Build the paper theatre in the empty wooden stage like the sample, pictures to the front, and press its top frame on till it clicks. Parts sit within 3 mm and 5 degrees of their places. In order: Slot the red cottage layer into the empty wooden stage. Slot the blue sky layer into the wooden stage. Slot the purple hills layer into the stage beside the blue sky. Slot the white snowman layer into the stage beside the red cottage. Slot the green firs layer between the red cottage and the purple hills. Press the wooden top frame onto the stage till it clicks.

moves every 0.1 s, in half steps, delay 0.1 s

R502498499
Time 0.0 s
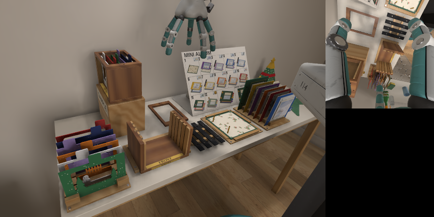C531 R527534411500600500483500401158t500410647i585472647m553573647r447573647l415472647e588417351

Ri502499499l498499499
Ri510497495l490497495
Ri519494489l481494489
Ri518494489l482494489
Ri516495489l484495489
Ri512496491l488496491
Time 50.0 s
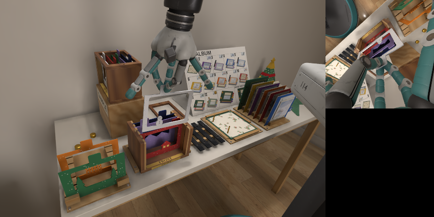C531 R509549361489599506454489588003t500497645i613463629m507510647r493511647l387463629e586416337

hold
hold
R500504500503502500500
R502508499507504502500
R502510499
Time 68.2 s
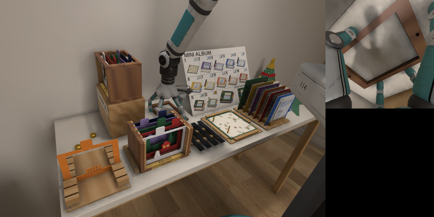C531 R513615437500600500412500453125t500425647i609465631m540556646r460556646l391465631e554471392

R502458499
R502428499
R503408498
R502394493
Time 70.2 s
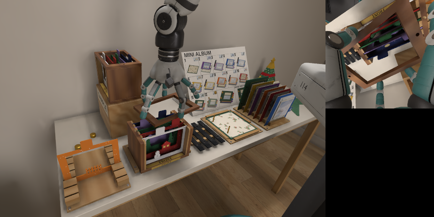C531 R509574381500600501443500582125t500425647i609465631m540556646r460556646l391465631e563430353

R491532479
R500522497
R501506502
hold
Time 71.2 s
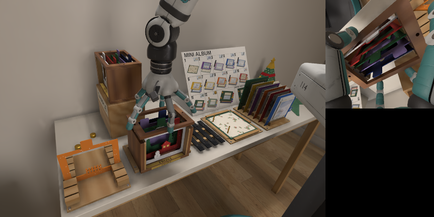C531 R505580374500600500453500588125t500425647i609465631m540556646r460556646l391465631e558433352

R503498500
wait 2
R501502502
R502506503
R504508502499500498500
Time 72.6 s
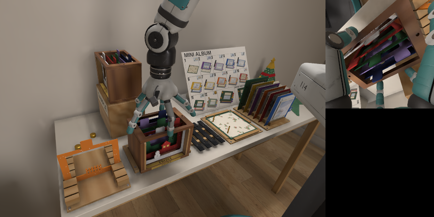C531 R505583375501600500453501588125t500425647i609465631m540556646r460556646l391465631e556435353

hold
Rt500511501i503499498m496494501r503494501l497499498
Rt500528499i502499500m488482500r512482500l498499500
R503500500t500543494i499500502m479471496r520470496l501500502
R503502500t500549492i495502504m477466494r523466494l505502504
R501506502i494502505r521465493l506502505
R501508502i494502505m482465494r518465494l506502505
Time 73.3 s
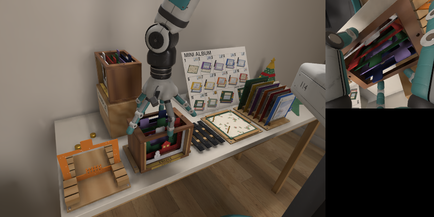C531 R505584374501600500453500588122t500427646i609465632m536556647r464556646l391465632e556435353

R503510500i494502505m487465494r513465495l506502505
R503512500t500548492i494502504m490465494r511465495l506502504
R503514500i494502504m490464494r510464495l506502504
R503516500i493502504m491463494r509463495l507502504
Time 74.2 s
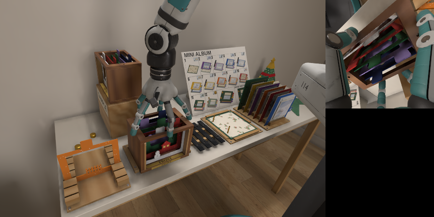C531 R505584374500600500453501588118t500426646i598469641m531555646r468555646l402469640e555436353

R503504500t500499500i500499500m501499500r499499500l500499500
R503500500m501500500r499500500
R503498500t500499500m501500500r499500500
R504496499i499500500l501500500
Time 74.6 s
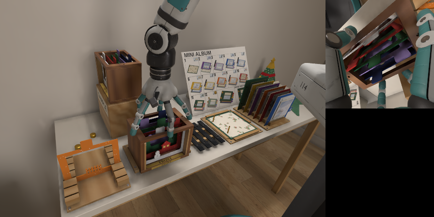C531 R505584375501600499453501588122t500423645i598468640m532556646r468557646l402468640e555436353

hold
Rm501499500r499499500
R503498500m501498500
Rt500498500i499501501m502500501r497500501
R503500500t500497501i504499498m508504501r492504501l495499497
Rt500496501i507498496m511507501r488507501l492498495
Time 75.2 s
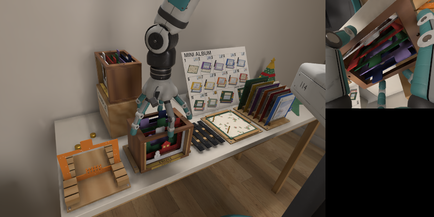C531 R505584375501600500453501588124t500423645i598468640m533557646r467557646l403468640e555435353

Ri510497493m512507500r489506500l491497494
Rt500501500i510497492m506504499r494503499l492497494
R501496502t500503500i508497493m503501499l493498494
R501492502l494498495
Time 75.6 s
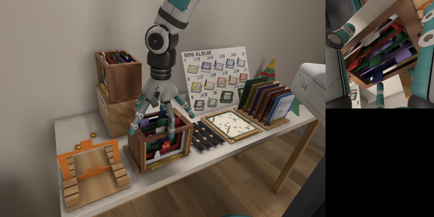C531 R505584374501600500453501588142t500419646i607465634m545564647r455564647l394465634e555435353

R503478500
R502460499
R505438496i501500499l499500499
R507420492
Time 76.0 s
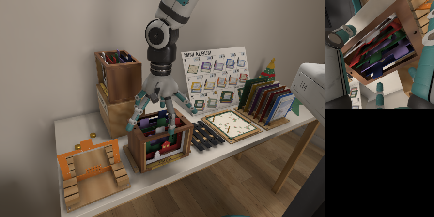C531 R505580375501600500453501588140t500422646i612464630m546564646r455564646l388464629e558433352

R511412481
R516416472
R516430472
R514446479
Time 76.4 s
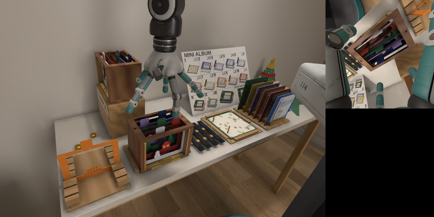C531 R507562371500600500453500588141t500422646i613464629m546564646r455564646l388464629e570423346

R510470490
hold
hold
hold
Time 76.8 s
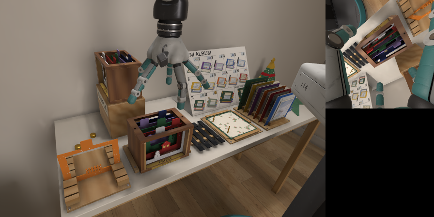C531 R509555368501600500453500588141t500422646i613464629m546564646r455564646l387464629e576420343

hold
hold
hold
hold
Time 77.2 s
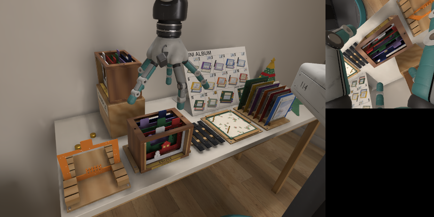C531 R509555368501600500453501588141t500422646i613464629m546564646r455564646l387464629e576420343

hold
hold
hold
hold
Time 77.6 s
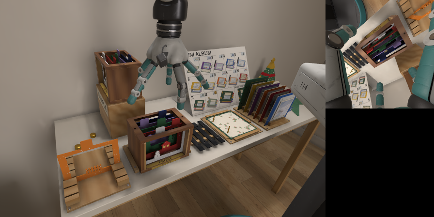C531 R509555368501600500453501588141t500422646i613464629m546564646r455564646l387464629e576420343

done
